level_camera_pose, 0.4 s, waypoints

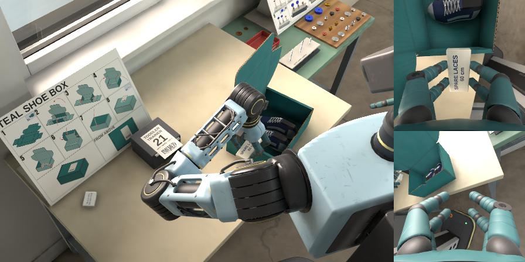R 569 935 810, -69 67 28, 69 47 56, 35, tips 19 -25 131, 19 25 131, -19 25 131, -19 -25 131. L 161 952 685, 14 99 6, 79 -7 -61, 34, tips 18 24 130, 19 -26 131, -19 -25 131, -19 24 131. Base. Camera 1866, 1 79 61, 100 -1 0
R642734453431567528569547556035t500500500i500500500m500500500r500500500 L540738421514599506579493439034t500500500i500500500m500500500r500500500 B500500500

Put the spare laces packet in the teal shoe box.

R643734453431567528568547556035m500500499 L569739455500600500582500442019t500487496i500520494m500520494r500482494
